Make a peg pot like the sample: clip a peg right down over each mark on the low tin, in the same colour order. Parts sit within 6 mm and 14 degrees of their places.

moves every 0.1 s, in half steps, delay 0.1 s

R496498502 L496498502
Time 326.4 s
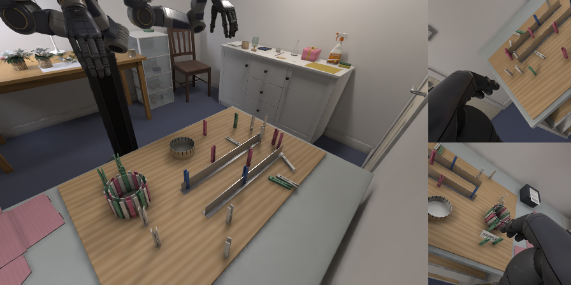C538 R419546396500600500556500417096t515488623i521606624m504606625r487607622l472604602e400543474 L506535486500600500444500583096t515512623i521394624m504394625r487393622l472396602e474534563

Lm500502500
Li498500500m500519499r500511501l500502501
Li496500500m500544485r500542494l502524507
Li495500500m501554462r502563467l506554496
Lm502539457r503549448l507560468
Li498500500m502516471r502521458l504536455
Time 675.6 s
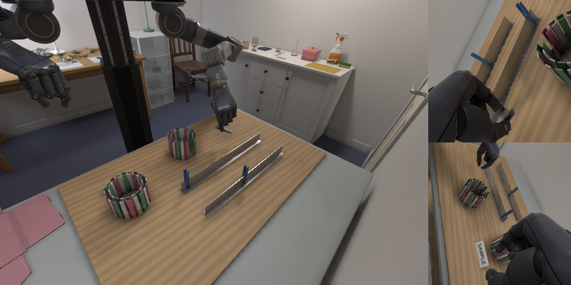C538 R407556356500600500600500507014t515526624i515568625m507544574r490541566l479539559e309522372 L509597398511599499484503599000t514464624i516444626m507456567r490459560l479460555e521553499

L490500502496514536500
L492500501496516536500
L492500501496516536500
L490500502499514538500
L488500503500514537500
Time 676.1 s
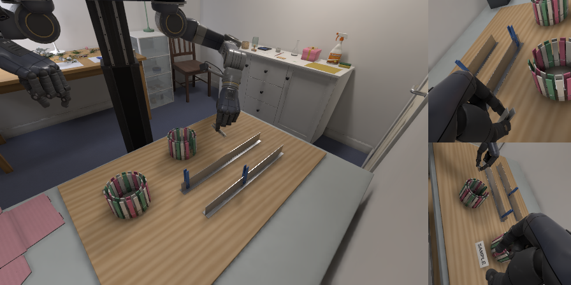C538 R407556356500600500600500507014t515526624i515568625m507544574r490541566l479539559e309522372 L505597398473596496498503600000t514464624i516444626m507456567r490459560l479460555e519553504

L487500501500516537500e500520480
L489502500500516537500e502520475
L489502500502516536500
L487502499504514535500
L488502498506514534500
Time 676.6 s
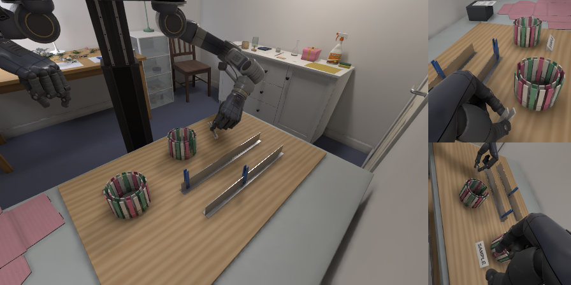C538 R407556356500600500600500507014t515526624i515568625m507544574r490541566l479539559e309522372 L501597398442582504511503599000t514464624i516444626m507456567r490459560l479460555e519559497

L489502500506514534500
L489502500506514534500
L489504500508514534500
L489504500506514530500
L491502499505510522500
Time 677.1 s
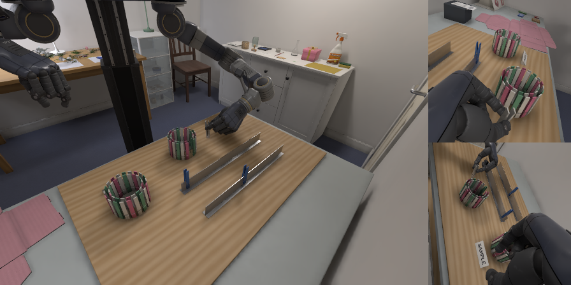C538 R407556356500600500600500507014t515526624i515568625m507544574r490541566l479539559e309522372 L498597398421559518524503597000t514464624i516444626m507456567r490459560l479460555e520564486

L494500501504506514500
L496500502503504507500
hold
hold
hold
L498514501501496497500e501498502
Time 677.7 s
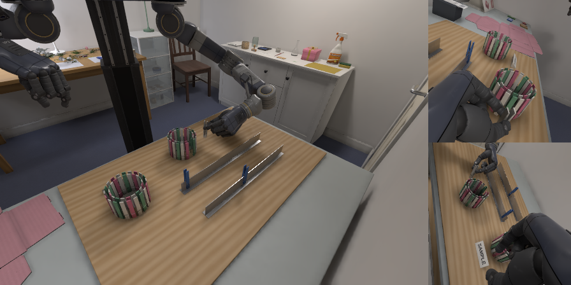C538 R407556356500600500600500507014t515526624i515568625m507544574r490541566l479539559e309522372 L497597398418553522527502596000t514464624i516444626m507456567r490459560l479460555e520565483

L497528499503494497500
L498526501504496498500
L498518501
L498512501
L499508503
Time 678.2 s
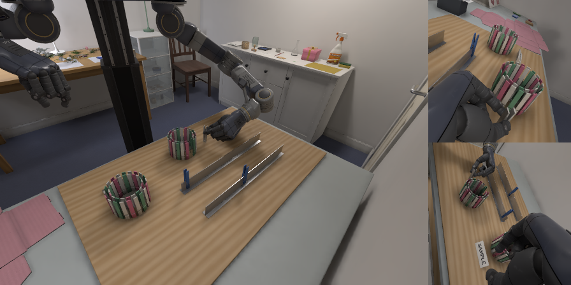C538 R407556356500600500600500507014t515526624i515568625m507544574r490541566l479539559e309522372 L497602398418553520524500597000t514464624i516444626m507456567r490459560l479460555e519566483

hold
Lt500496499i500504499
Lt500499500i500501500
Lt500501500i500499500
L498500501t500502500i500498500
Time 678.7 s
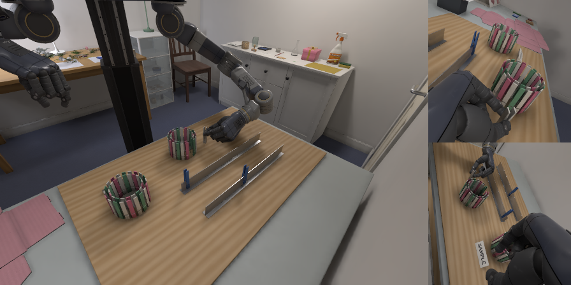C538 R407556356500600500600500507014t515526624i515568625m507544574r490541566l479539559e309522372 L497603398418553520524500597000t514464624i516443626m507456567r490459560l479460555e519567483

Lt500503500i500497500
Lt500504500i500496500
Lt500510500i499489499m500500502r500500502l500500502
Lt500507500m500501504r500500503l500501503
Lr500500503l500502503
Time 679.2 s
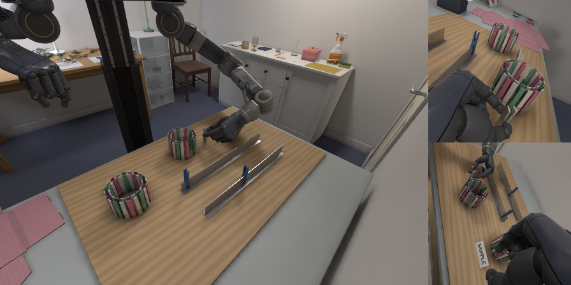C538 R407556356500600500600500507014t515526624i515568625m507544574r490541566l479539559e309522372 L497603398418553520524500597009t514470624i516437626m507456568r490459561l479460555e519567483

Lt501501500i500498500m500501503l500501503
L499496503m499500502r500500502
L501486502m499500502
L503474501m500499502
L504460500r500501501
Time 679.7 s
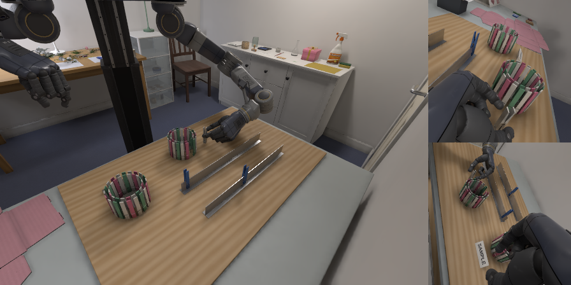C538 R407556356500600500600500507014t515526624i515568625m507544574r490541566l479539559e309522372 L497602398418553520524500597016t515475624i516431625m506457573r490459565l478461559e519566483

L506450499e514478503
L503450501e515476505
L501456502500498500500t500499500i500502500e509482507
L499462503499494498500t500496499i500504499e504488514
L497470503497490493500t500499500i500502500e498490525
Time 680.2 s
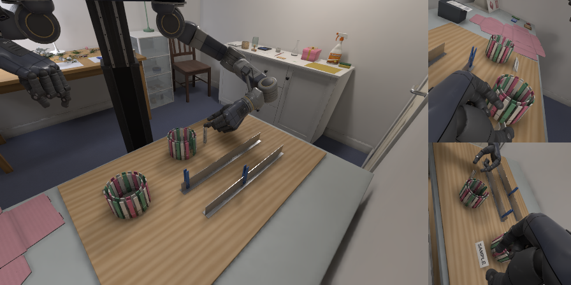C538 R407556356500600500600500507014t515526624i515568625m507544574r490541566l479539559e309522372 L498589397418554519523500597015t515474624i516432625m507456574r490460566l478461559e522561486

L496482506497482488500t500497499i500503499e492492538
L496492506497476484500t500493499i500506499m500500497r500500498l501499498
L496498506498472481500t500499500i500501500m499500500r499500500l501500500
L494498507498470481500t500503501i499497501r500500501l500500501
L494496507500468480500t500505501m500500502
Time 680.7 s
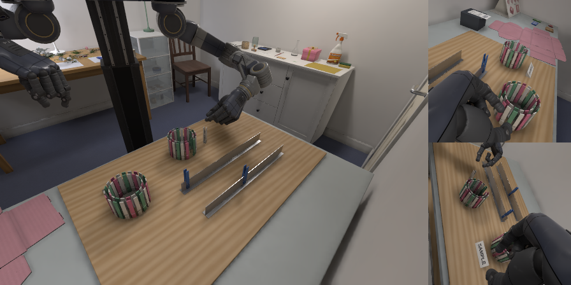C538 R407556356500600500600500507014t515526624i515568625m507544574r490541566l479539559e309522372 L498587398423564504505500600007t515469623i516437624m506456572r490460565l479461558e519559496

L496496506501468478500
L495498504503468477500
L493498505504468479500e494464537
L493496505505470481500
L493498505507470480500
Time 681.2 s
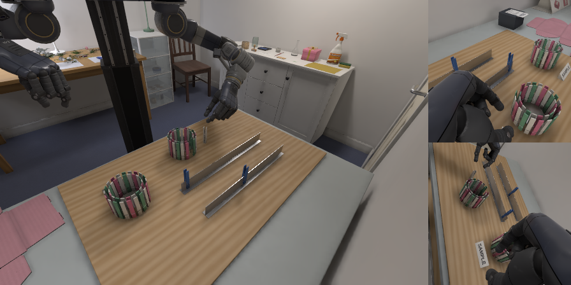C538 R407556356500600500600500507014t515526624i515568625m507544574r490541566l479539559e309522372 L497587398440578484475500597014t515473624i515433625m506456574r490460566l478461560e515554509

L493498505507468482500
L493498503507468482500
L494498502509468481500
L494498502512468482500
L496498502513468484500
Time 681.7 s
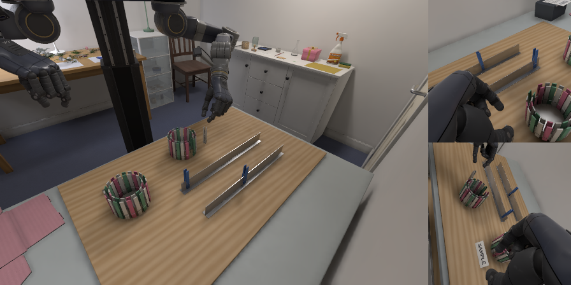C538 R407556356500600500600500507014t515526624i515568625m507544574r490541566l479539559e309522372 L496587398461589476448500585014t515473624i515433625m506456574r490460566l478461560e517546511

L496498502515468483500
L496498500515468483500
L496498500515468485500
L496498500516468487500
L496498500516468487500
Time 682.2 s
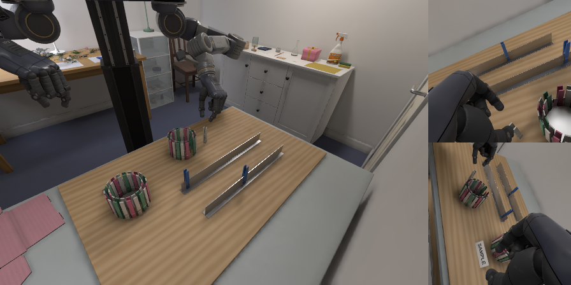C538 R407556356500600500600500507014t515526624i515568625m507544574r490541566l479539559e309522372 L496586399484597480423500564014t515473624i515433625m506456574r490460566l478461560e526551489

L496498500519468488500
L496500500519468490500e515492387
L496500500519470490500e511480398
L498500501518474492500e506468413
L498500501513480495500e504470438
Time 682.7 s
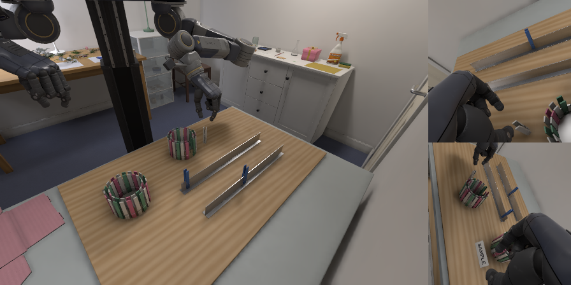C538 R407556356500600500600500507014t515526624i515568625m507544574r490541566l479539559e309522372 L496586398497600493409500541014t515473624i515433625m506456574r490460566l478461560e529549465

L498498501509486496500
L499498503e500490478
Le499492494
hold
hold
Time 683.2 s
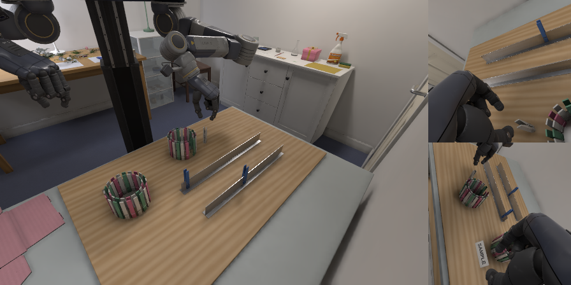C538 R407556356500600500600500507014t515526624i515568625m507544574r490541566l479539559e309522372 L496586399501600500405501531014t515473624i515433625m506456574r490460566l478461560e529544455

L498520501500498500500e504492498
L495538498501498502500e503484492
L496544500e503480492
L498542501t500495500i500504500e504478494
L499532503i500505500e500490496
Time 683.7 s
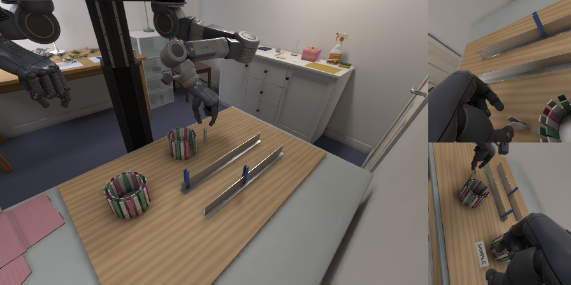C538 R407556356500600500600500507014t515526624i515568625m507544574r490541566l479539559e309522372 L495593398500600500405500530014t515473624i515433625m506456574r490460566l478461560e530541454

L499522503t500495500i501505500e499502498
L499510503t500496500i501505500
Lt500496500i501505500
Lt499496500i500505500
Lt499496500i500505500
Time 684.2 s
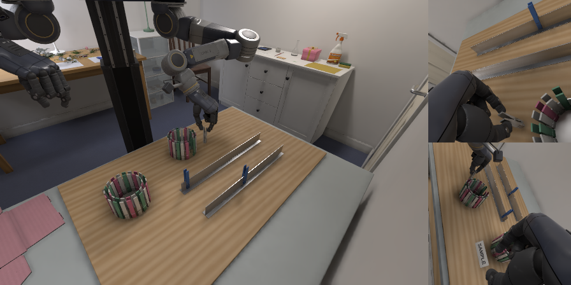C538 R407556356500600500600500507014t515526624i515568625m507544574r490541566l479539559e309522372 L495599398500600500405500530003t515466624i516440626m506456574r490460566l478461560e530540454

Lt501494498i501506498m500500499r500500499l500500499
L499498503t502488496i502513495m500500497r500500497l501500497
L499486503t502482493i503518492e501478493
L501470502t502482493i503517493m500500497r500500497l501499497e503452488
L500450500499506498500t502482493i503517493m500500497r500500497e507428491
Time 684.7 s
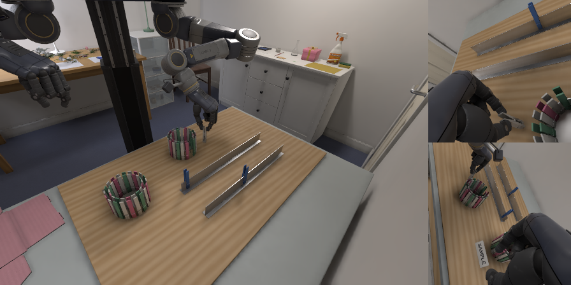C538 R407556356500600500600500507014t515526624i515568625m507544574r490541566l479539559e309522372 L495597398500600500405500530000t515464624i516443625m506456572r490460564l479461557e530538453

L497436499499512498500t502483494m500500497r500500497l500500498
L491432489499518498500m500500497r500500497l500500498e500406496
L485436474499522498500e494412485
L476448454498524496500m500500497r500499497l500499498e490452472
L468466440499526498500e487484458
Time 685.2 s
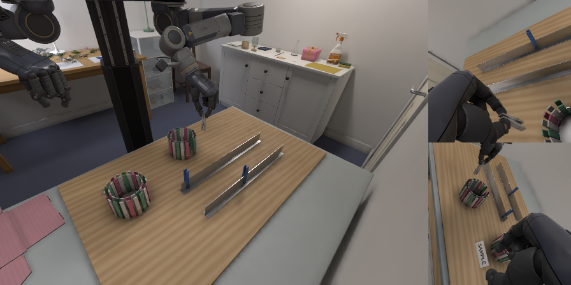C538 R407556356500600500600500507014t515526624i515568625m507544574r490541566l479539559e309522372 L493581395502600499409502542000t515462623i516444625m507456568r491460560l479460554e530517451

L466482434497526499500m500500497l500499498e485496454
L467496438497524497500m500500497r499499499e486498456
L473500453497520497500
L481498467497516499500
L491498484m500499499r500499499l500499499
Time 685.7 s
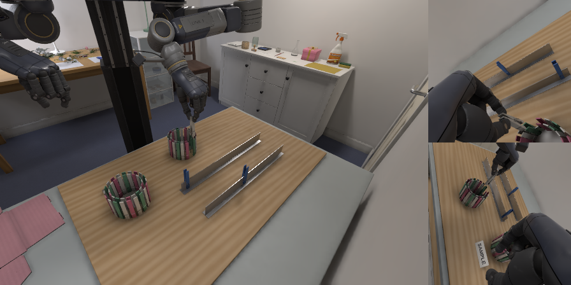C538 R407556355500600500600500507014t515526624i515568625m507544574r490541566l479539559e309522372 L485577377504600497422505562000t515462623i516444625m507456563r490459557l478459552e526515439

L497500497
hold
hold
L503500501499502498500
L503504501500504496500
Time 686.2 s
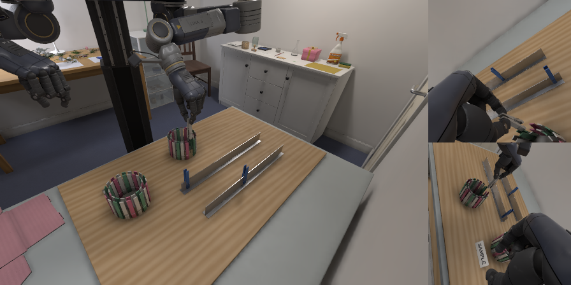C538 R407556356500600500600500507014t515526624i515568625m507544574r490541566l479539559e309522372 L484577376504600497423505564000t515462623i516444625m507455562r490458556l478458551e526515438

L503518501
L501532502
L497540503
L496542506t502485495r500499500e495516489
L496544506
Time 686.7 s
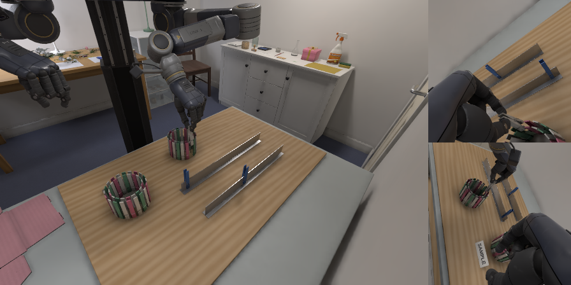C538 R407556356500600500600500507014t515526624i515568625m507544574r490541566l479539559e309522372 L484584376505600497425506565000t515462623i516444625m507455562r490458556l478458551e526519437

L497544503
L499544503
L501540502
L501530502
L501518502t502489496i502512496
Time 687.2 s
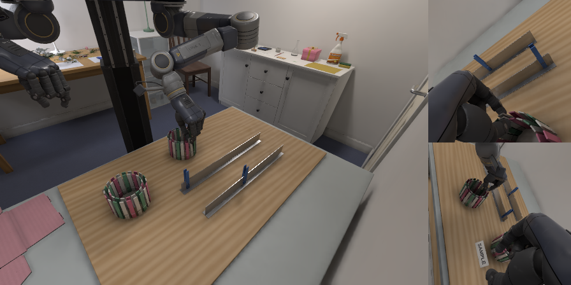C538 R407556356500600500600500507014t515526624i515568625m507544574r490541566l479539559e309522372 L484596376505600497425506565000t515462624i516444625m507455562r490457556l478458551e525525435

L499510503t501496499i501504499e498500496
Lt500501500i500500499
Lt500502500i500500499
L501504502t500503500i500499499
Lt500503500i499497500
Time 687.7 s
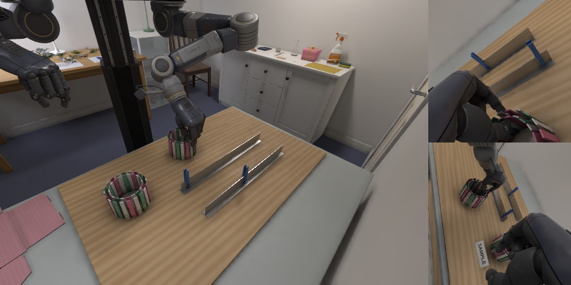C538 R407556356500600500600500507014t515526624i515568625m507544574r490541566l479539559e309522372 L484598376505600497425506565003t515465624i516441625m507455562r490457556l478458551e525526434

L499496503t500508500i499492500m500501505r500502503l501502502
L499482503m500501504r500503504l501503504
L502464504t500504500i500496500m500501507r500502506l500501504
L507444506t500509500i500491500l500501503
L513428505501500502500t500513500i500487500m499499504e512456528
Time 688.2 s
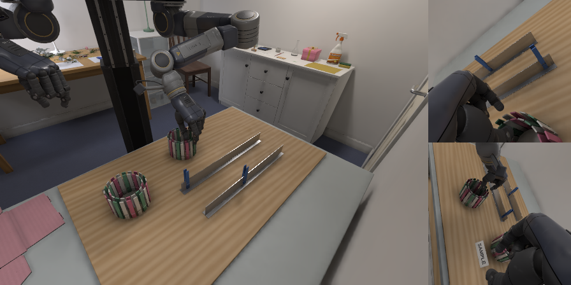C538 R407556356500600500600500507014t515526624i515568625m507544574r490541566l479539559e309522372 L484593376505600497424506565014t515473624i515433625m507456569r490460561l478460555e525524435

L521420508502502506500m499500502r500500502l500500502e513448542
L524420511505502507500m500500504r500500502l500500502e514454548
L522438510505502507500r500500502e512466543
L516460506m500500502r500500502l501500502
L508480503
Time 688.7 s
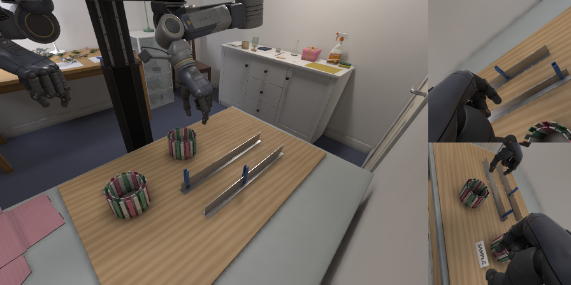C538 R407556356500600500600500507014t515526624i515568625m507544574r490541566l479539559e309522372 L489574378501600500425501566033t515486624i515420625m506456574r490460565l478461558e528513446

hold
hold
L507498517500504500500
L517496536500510500500
L531492558500514500500e521518591
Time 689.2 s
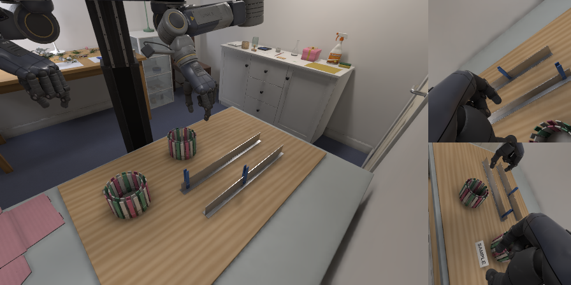C538 R407556355500600500600500507014t515526624i515568625m507544574r490541566l479539559e309522372 L491573380501600500427500568033t515486624i515420625m506456574r490460566l479460559e529512449

L543490575501518502500e518536625
L550490587501522502500e503528655
L551490594498524501500e479520676
L551490596498524501500e453520681
L551490594500524500500
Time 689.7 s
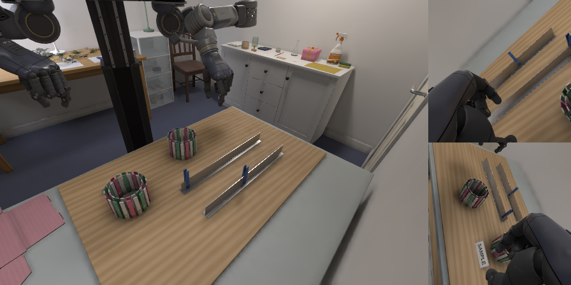C538 R407556356500600500600500507014t515526624i515568625m507544574r490541566l479539559e309522372 L503570402500600500441500581033t515486624i515420625m506456574r490460566l479460559e531518487

L548490588500522500500
L544490579500520500500e415540617
L534492559502516499500e443598559
L523496540502510499500e469654509
L515500524502506499500e483620485
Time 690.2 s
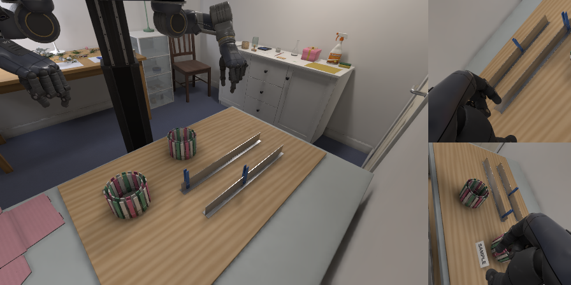C538 R407556356500600500600500507014t515526624i515568625m507544574r490541566l479539559e309522372 L515568422500600499457500590033t515486624i515420625m506456574r490460566l479460559e511531522

Le494546492
hold
hold
hold
hold
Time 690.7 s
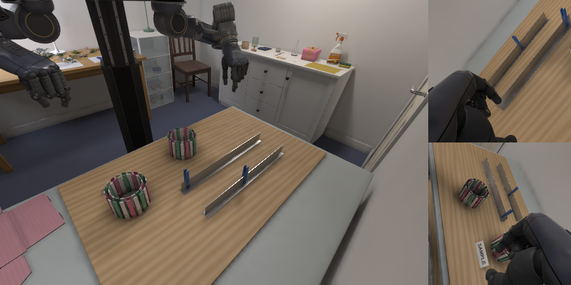C538 R407556356500600500600500507014t515526624i515568625m507544574r490541566l479539559e309522372 L516568424500600500458500591033t515486624i515420625m506456574r490460566l479460559e509547521

hold
hold
hold
hold
hold
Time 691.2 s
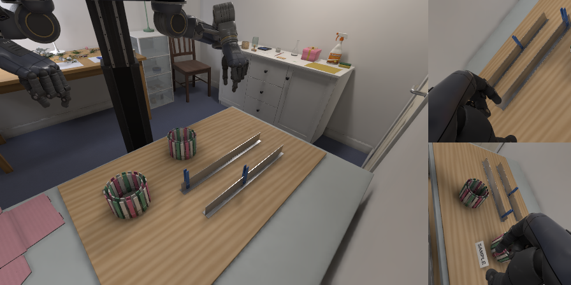C538 R407556356500600500600500507014t515526624i515568625m507544574r490541566l479539559e309522372 L516568424500600500458500591033t515486624i515420625m506456574r490460566l479460559e509547520

hold
hold
hold
hold
hold
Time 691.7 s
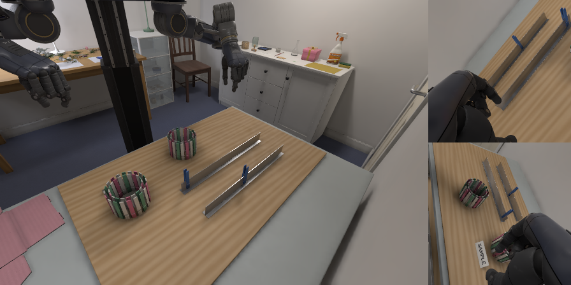C538 R407556356500600500600500507014t515526624i515568625m507544574r490541566l479539559e309522372 L516568424500600500458500591033t515486624i515420625m506456574r490460566l479460559e509547520

done
